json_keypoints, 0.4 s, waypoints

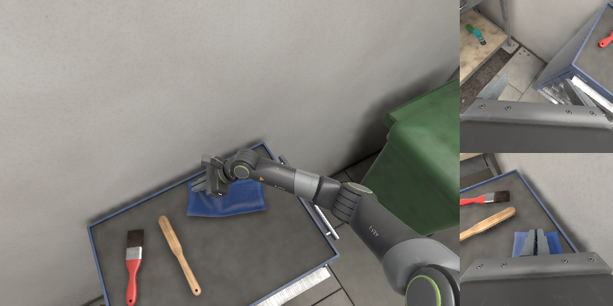R 620 -428 1059, 72 27 -64, 35 -94 0, 4. L 570 268 1062, 58 -29 -76, -25 -95 17, 110. Camera 342 -144 1906, 22 -44 -87, -95 -31 -8
{"right": {"points": [533.9, -459.9, 1135.9, 615.9, -416.7, 1058.8, 624.1, -439.1, 1058.7]}, "left": {"points": [500.5, 302.0, 1153.7, 554.1, 205.7, 1073.3, 586.5, 329.6, 1051.4]}}

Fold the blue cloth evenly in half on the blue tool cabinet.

{"right": {"points": [560.4, -476.4, 1096.0, 643.2, -435.2, 1018.8, 650.1, -454.0, 1018.8]}, "left": {"points": [501.1, 301.5, 1153.6, 554.6, 205.2, 1073.1, 587.0, 329.2, 1051.2]}}
